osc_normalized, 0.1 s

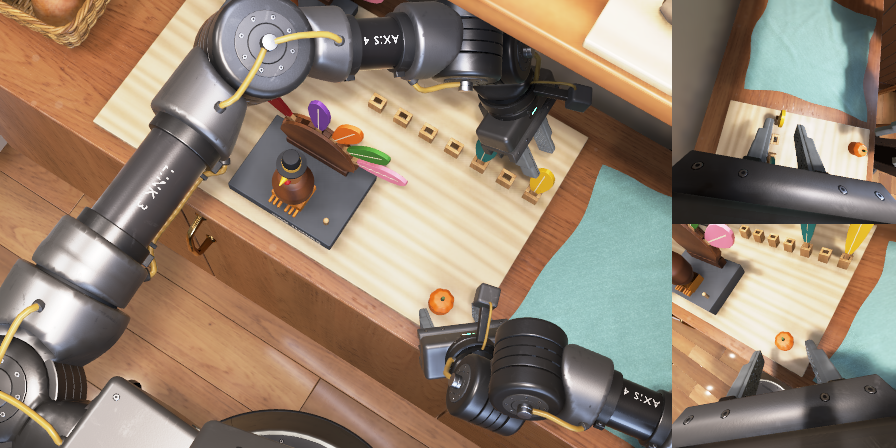R 426 -27 81, 43 38 -82, 66 -75 0, 58. L 650 -9 145, 1 -50 -87, -100 -2 0, 30. Camera 145 -20 1278, 24 15 -96, 56 -83 1

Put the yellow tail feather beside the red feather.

[0.001, 0.002, 0.000, 0.000, 0.000, 0.004, -0.05, 0.000, 0.003, 0.000, 0.000, 0.000, 0.004, 0.45]
